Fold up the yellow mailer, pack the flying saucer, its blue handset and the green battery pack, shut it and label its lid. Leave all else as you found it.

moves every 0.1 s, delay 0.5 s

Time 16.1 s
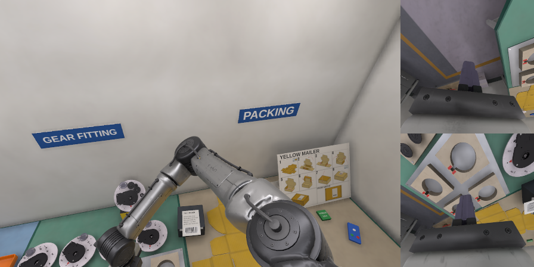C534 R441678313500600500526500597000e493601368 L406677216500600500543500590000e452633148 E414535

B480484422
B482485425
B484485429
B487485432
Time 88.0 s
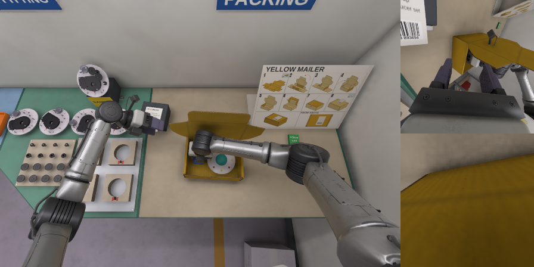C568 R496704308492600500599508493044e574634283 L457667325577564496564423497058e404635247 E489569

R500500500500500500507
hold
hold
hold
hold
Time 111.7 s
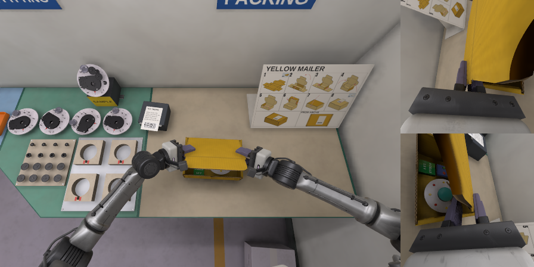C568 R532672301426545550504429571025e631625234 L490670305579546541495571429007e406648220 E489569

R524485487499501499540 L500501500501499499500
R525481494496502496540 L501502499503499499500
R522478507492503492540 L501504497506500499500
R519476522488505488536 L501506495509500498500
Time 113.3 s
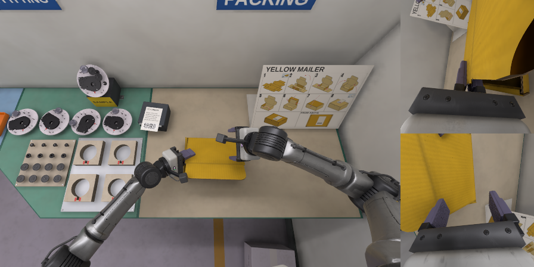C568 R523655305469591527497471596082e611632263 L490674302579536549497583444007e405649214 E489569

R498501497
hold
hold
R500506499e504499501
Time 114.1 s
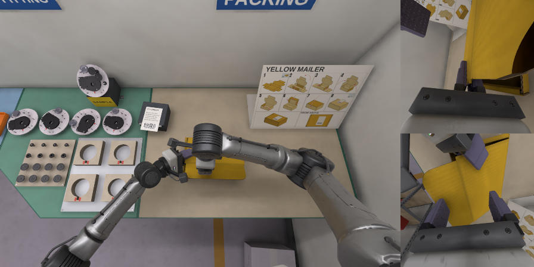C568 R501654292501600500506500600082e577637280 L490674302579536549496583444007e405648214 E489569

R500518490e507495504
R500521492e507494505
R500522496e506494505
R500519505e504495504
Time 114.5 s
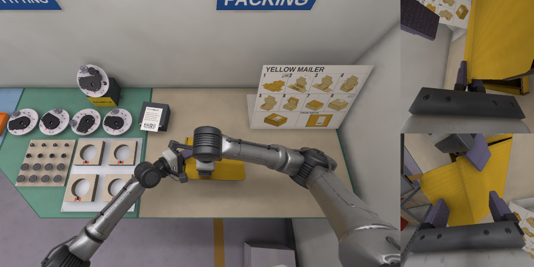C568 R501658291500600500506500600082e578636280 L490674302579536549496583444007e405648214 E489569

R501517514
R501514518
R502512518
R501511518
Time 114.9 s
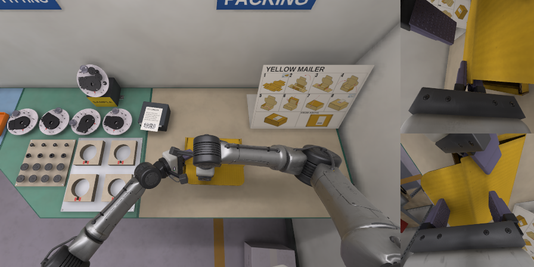C568 R501665288500600500506500600081e581634282 L490674302579537549495584445007e405648214 E489569

R501510517
R501507511
hold
R501501502
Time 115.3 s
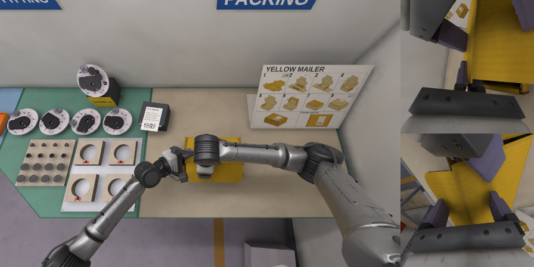C568 R501672292500600499506501600083e582633283 L489674303579537550496583445007e405649214 E489569

hold
R501501503
R501503508501497500500
R500506513500495500500 L501500498500501500500
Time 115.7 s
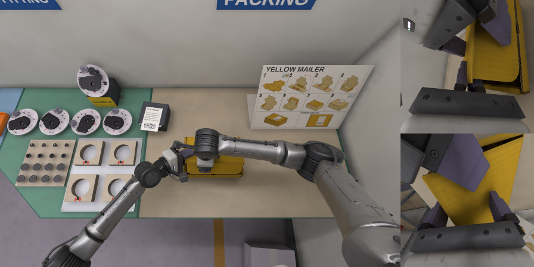C568 R502676297500600500506500600083e582632284 L490674303579536550497583445007e405649214 E489569

R501507514 L501500498
R501506511 L501501497502501500500
R501505504 L501503496505501499500
R501504500 L501506493507501499500
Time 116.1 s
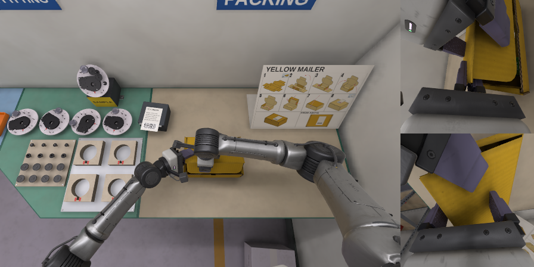C568 R502676297500600500506500600083e582632284 L490674303579536550497583445007e405649214 E489569

R500503498 L501508492509502500500
R500502496 L501510491509502500500
R500501494500501500507 L501511491509501500500
R500500493 L500511492509501501500
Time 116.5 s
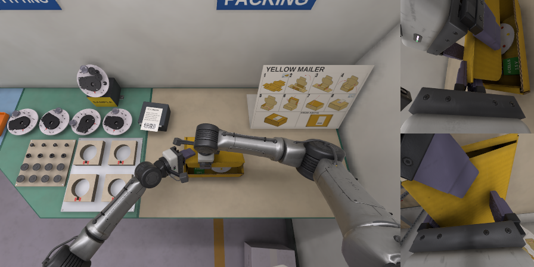C568 R502678301500600498501502600085e582631285 L490674303578536550496584446007e405649214 E489569

R499496492 Le501501496
R499492491 L500505496
R499491489
R500494488 L500502498500500500500
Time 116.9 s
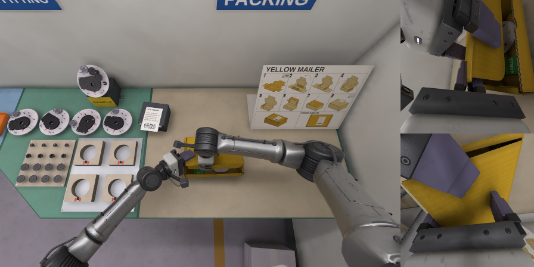C568 R502680300501600501500499600086e582632284 L490677302579527554497591458007e404648213 E489569

R500498491
hold
hold
hold
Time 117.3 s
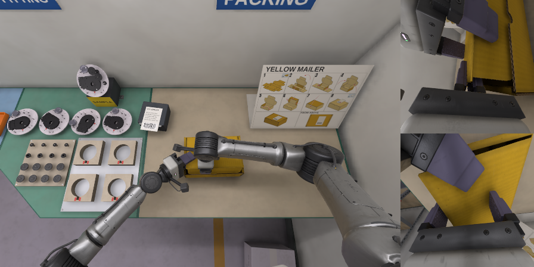C568 R502679296500600500501500600082e582633283 L490679300579524556497593464007e404648212 E489569

R500500499 L500501499500500501513
hold
hold
hold
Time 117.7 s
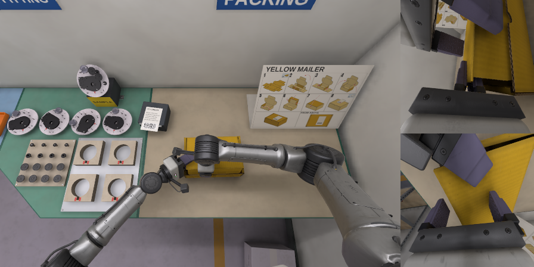C568 R502677293500600500501500600082e583633282 L490679300579524556497593465007e404649211 E489569

hold
hold
hold
hold
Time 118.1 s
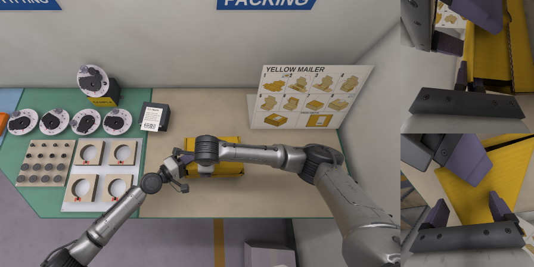C568 R502677293500600500501500600082e583633282 L490679300579524556496594465006e404648212 E489569

R500500501500499500500
R500501500500498500500 L500500501
R500502500500497500500 L500501500
R500502499 L498502498
R500502499500499500500 L495502496
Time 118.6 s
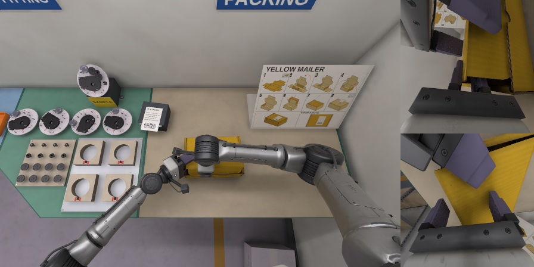C568 R502677293500600500501500600082e583633282 L490679300579525556496593464020e404648212 E489569

L489500490
R500502499 L482498485
R500503499 L475495482
R500505498 L471492481
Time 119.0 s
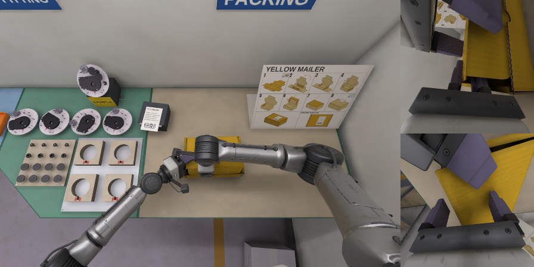C568 R502678293500600500499500600082e583633283 L490679300579525556496593465020e404648212 E489569

R499507498 L470493487500497503500e471483488
R499509497 L470495496499493506500e470480497
R499508498 L470495502500491507500e486490487
R500509498 L466495502500489508500
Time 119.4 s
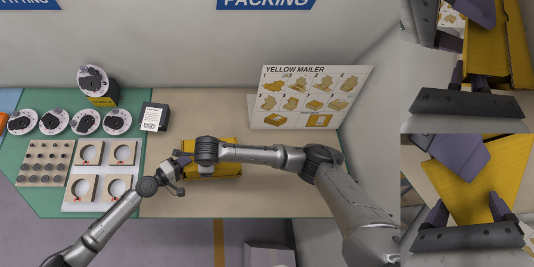C568 R502679293500600500498500600082e583633282 L486679296579525556496593464020e401647207 E489569

R501512497 L459496502499486510500
R501512498 L454499514501483510500
R500511499 L453503529503481509500
R500509500 L455506542505479507500
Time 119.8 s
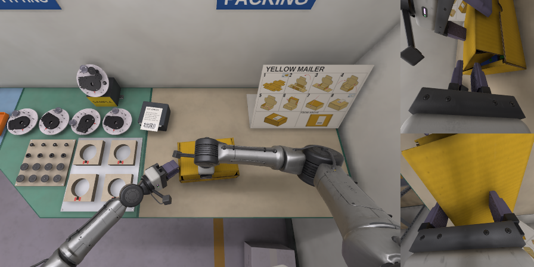C568 R502681292500600501498499600082e583634282 L473676291575529560493593464020e390641201 E489569

R500507500 L456508547506479506500
R501506500 L466511546508484503500
R501507500 L480515542510491501500
L496518536511498498500
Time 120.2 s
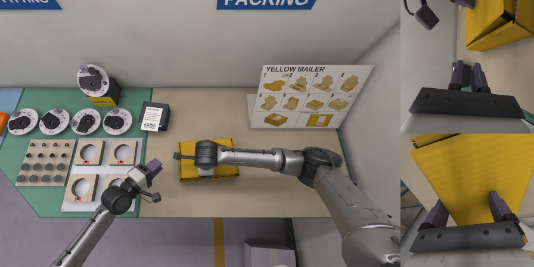C568 R502684291500600501498499600083e583635281 L455675294557537573488592462020e394643188 E489569

L506521530512503497500
L504516519509503498500
L500508507504502499500
R501507498
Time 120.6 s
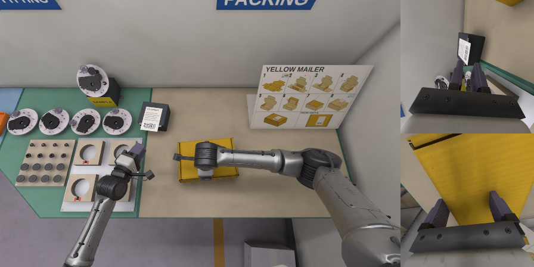C568 R502686291500600501498499600083e582635280 L438678312532534589491594468020e406650192 E489569

hold
hold
R501502498
R501495498
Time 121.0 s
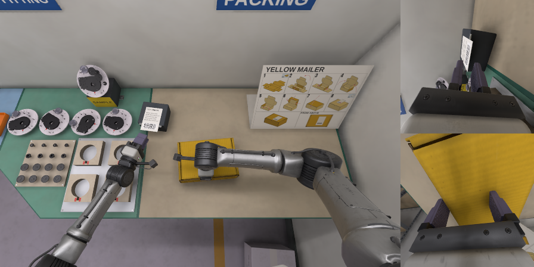C568 R502686291500600502497498600083e583636280 L438686325533518593494598483020e398645211 E489569

R500491489498498500500
R499491476498496500500
R498496467499495500500
R498501467500495500500
R499506477500496500500
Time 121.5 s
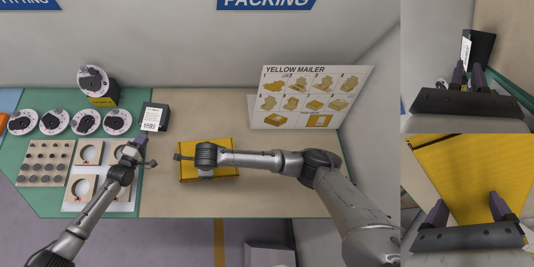C568 R502686291500600502497498600083e583635280 L438686325534517592494599484020e397644212 E489569

R500508491
R500510499
R500511500
R500512499 L499500500
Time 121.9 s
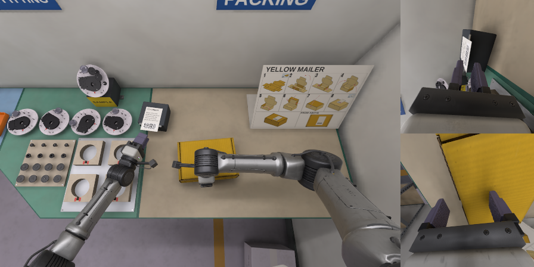C568 R502683283500600500493500600082e583636278 L438686325534517592494598484020e397644212 E489569

hold
hold
hold
R500497498496500499460 L494492480499500500521
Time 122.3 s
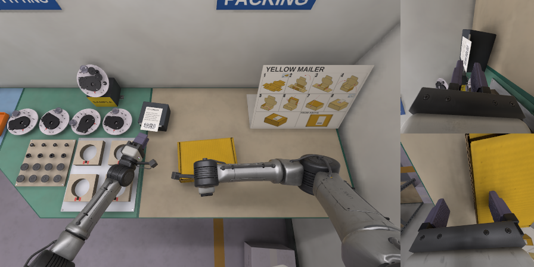C568 R501685277500600501489499599081e583638276 L438686325534517592494598484020e397644212 E489569

R504486500497499500460 L492486462497500500500
R520486508504498506460 L509496455487499498500
R542495518512498512500 L530507460477499495500
R557502525517497515500 L542514461472499494500
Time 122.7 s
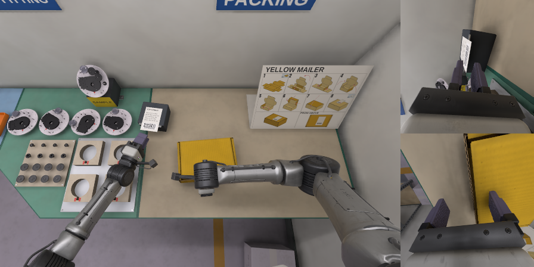C568 R501686277500600504489496599082e583638276 L438686325534517592494598484020e397644212 E489569

R557503524518496516464 L539515459471499494500
R551503523519496516500 L533514459471498495500
R549505524519497516500 L533513463472499495500
R544518520518497516500 L532513475481499496500
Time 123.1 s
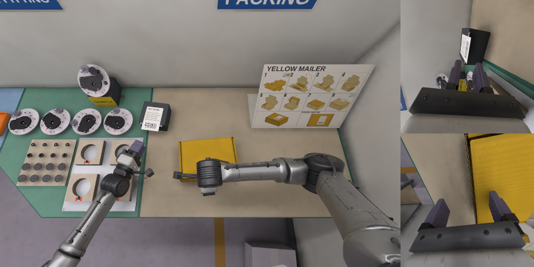C568 R504682278496600505488495599082e589636277 L437683313533525591495597475031e400647197 E489569

R535531513516497514500 L527513489491500498500
R520542505511498508500e506508477 L522513497496500500500
R490499501500499502500 L492496501501500501500
L482491501
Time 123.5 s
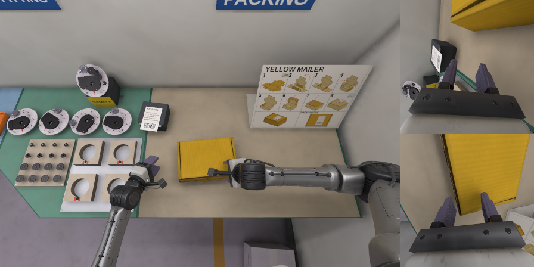C568 R528683289473592529487467593048e619623266 L453689295536558574503578437041e424654181 E489569

R495501500501500501496 L490495500501500500500
R500501500
hold
R500500499500500500510 L501501499
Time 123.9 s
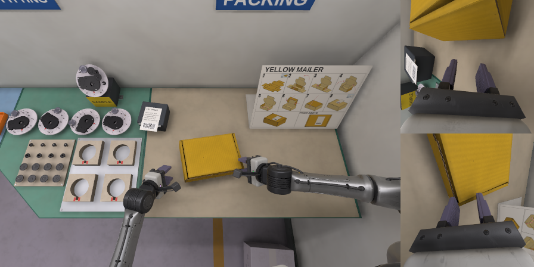C568 R539684293459581542491450586037e631615257 L465695288537569562506564424041e434656179 E489569

R507498497500500500505 L506504496500497500500
R516499499 L514507494499494499500
R526504508502497501500 L519508492498494499500e532499491
R528511517505494503500 L516506495499495500500e529499493
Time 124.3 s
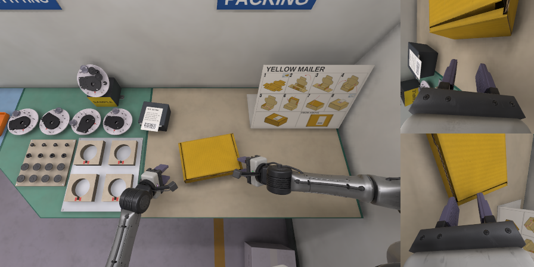C568 R538683293457580542491450586036e631615257 L461692289537568563506566425041e430655179 E489569

R523517521506493503500 L511504498
R514522517505494503500 L507503500500499500500
R501524509 L506502501
R492522501 L507501502
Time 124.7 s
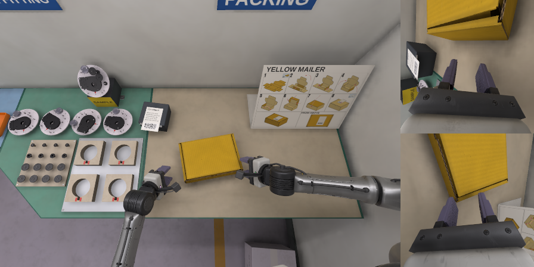C568 R541683293457580542491450586048e634613256 L464694287535568564510565425041e436656177 E489569

R485515497 L507501501
R484507497 L507501501
R487502497 L507501502
R491500498 L507500502
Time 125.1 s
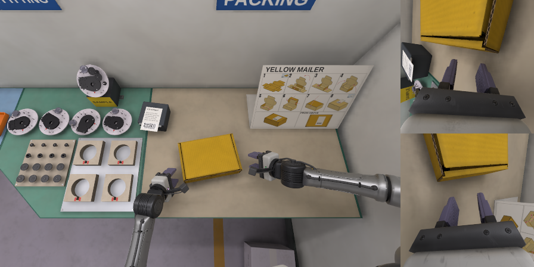C568 R551692301450574544485443581040e635611254 L470696286532569565514565425041e445656175 E489569

R494500499 L506500501
R495500499 L505501500
hold
L501500500
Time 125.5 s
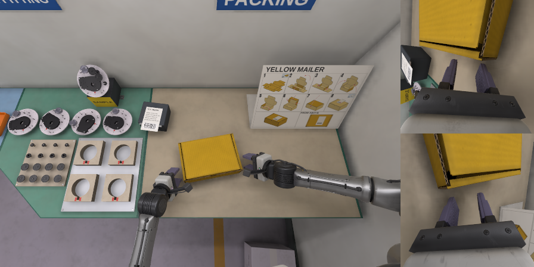C568 R546697300450574544486443581040e632616255 L473697286532569565514565425041e447656176 E489569

hold
hold
R498500500 L502500501
L503500501
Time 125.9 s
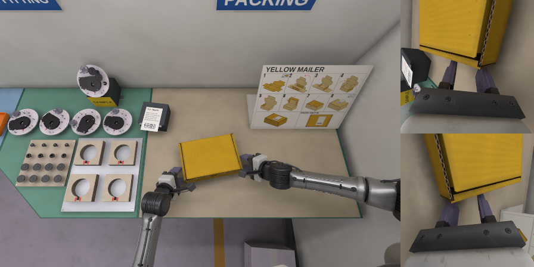C568 R543697299450574544485443581040e630618255 L475697287532569565514565425040e449656176 E489569

R498500499
R498500499
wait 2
R496500500
L504500501
